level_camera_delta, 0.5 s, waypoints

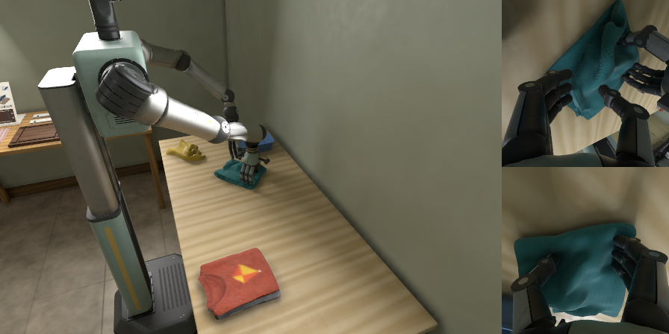R 9 869 1179, 0 100 0, -48 0 -88, 82, tips 0 -50 145, 23 49 147, 0 49 147, -23 49 146. L -66 824 1291, 15 91 -39, 29 -42 -86, 40, tips 0 30 145, 23 -28 147, 0 -28 147, -23 -28 147. Base. Camera 897, 0 57 82, 100 0 0

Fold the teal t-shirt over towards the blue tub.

R500503499500500500499t500500500i500499500m500500500r500499501 L502528498500500500499t500499500i500500500m500500500r500500500 B500500500
